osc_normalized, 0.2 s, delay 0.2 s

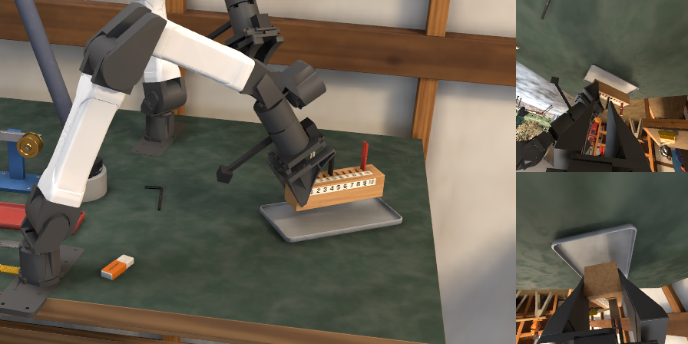R 416 0 59, 43 31 -85, -58 81 1, 50. L 290 137 204, 40 -38 -83, 60 80 -8, 24. Camera 612 -1382 755, -17 89 -43, 98 21 5

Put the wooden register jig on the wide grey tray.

[-0.001, -0.003, -0.082, -0.003, 0.004, -0.001, -0.06, 0.000, 0.000, 0.000, 0.000, 0.000, 0.000, 0.37]
